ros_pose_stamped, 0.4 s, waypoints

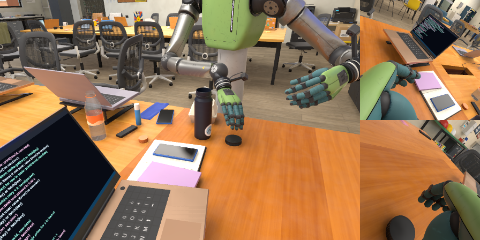R 366 282 74, 15 23 -96, 51 82 27, 73, tips 15 5 125, 21 93 126, 4 92 125, -12 93 122, -28 94 107. L 373 469 262, 28 -86 -43, -95 -31 0, 96, tips 15 8 124, 21 -102 126, 4 -103 125, -12 -103 122, -28 -102 104. Camera 1053 717 489, -61 -65 -45, -72 69 -2
right_pose: {position: {x: 0.3660, y: 0.2821, z: 0.0739}, orientation: {x: 0.275, y: 0.952, z: 0.130, w: 0.039}}
right_gripper: {position: 0.0729}
right_thumb: {thumb_x: 0.0151, thumb_y: 0.0047, thumb_z: 0.1248}
right_index: {index_x: 0.0210, index_y: 0.0928, index_z: 0.1258}
right_middle: {middle_x: 0.0041, middle_y: 0.0924, middle_z: 0.1253}
right_ring: {ring_x: -0.0124, ring_y: 0.0930, ring_z: 0.1217}
right_little: {little_x: -0.0280, little_y: 0.0942, little_z: 0.1073}
left_pose: {position: {x: 0.3725, y: 0.4690, z: 0.2617}, orientation: {x: 0.684, y: -0.497, z: 0.432, w: 0.314}}
left_gripper: {position: 0.0957}
left_thumb: {thumb_x: 0.0150, thumb_y: 0.0083, thumb_z: 0.1239}
left_index: {index_x: 0.0211, index_y: -0.1019, index_z: 0.1255}
left_middle: {middle_x: 0.0040, middle_y: -0.1028, middle_z: 0.1255}
left_ring: {ring_x: -0.0125, ring_y: -0.1033, ring_z: 0.1216}
left_little: {little_x: -0.0278, little_y: -0.1018, little_z: 0.1036}

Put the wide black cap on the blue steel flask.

right_pose: {position: {x: 0.3745, y: 0.2940, z: 0.0177}, orientation: {x: 0.277, y: 0.961, z: -0.005, w: 0.002}}
right_gripper: {position: 0.0760}
right_thumb: {thumb_x: 0.0150, thumb_y: 0.0020, thumb_z: 0.1243}
right_index: {index_x: 0.0210, index_y: 0.0923, index_z: 0.1258}
right_middle: {middle_x: 0.0041, middle_y: 0.0918, middle_z: 0.1253}
right_ring: {ring_x: -0.0125, ring_y: 0.0927, ring_z: 0.1217}
right_little: {little_x: -0.0280, little_y: 0.0945, little_z: 0.1079}
left_pose: {position: {x: 0.3725, y: 0.4691, z: 0.2617}, orientation: {x: 0.684, y: -0.497, z: 0.432, w: 0.315}}
left_gripper: {position: 0.0960}
left_thumb: {thumb_x: 0.0150, thumb_y: 0.0086, thumb_z: 0.1247}
left_index: {index_x: 0.0211, index_y: -0.1018, index_z: 0.1257}
left_middle: {middle_x: 0.0040, middle_y: -0.1032, middle_z: 0.1253}
left_ring: {ring_x: -0.0126, ring_y: -0.1029, ring_z: 0.1215}
left_little: {little_x: -0.0274, little_y: -0.1014, little_z: 0.1042}
